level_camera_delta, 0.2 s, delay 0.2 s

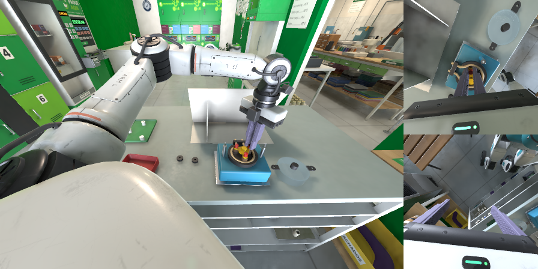R 466 185 -114, 0 100 0, -67 0 74, 128. L 182 344 368, 0 100 0, 56 0 -83, 13. Base. Head 48 39. Camera 1323, 0 63 78, 100 0 0

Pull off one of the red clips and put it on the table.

R500500500 L473458496500500500495 B500500500
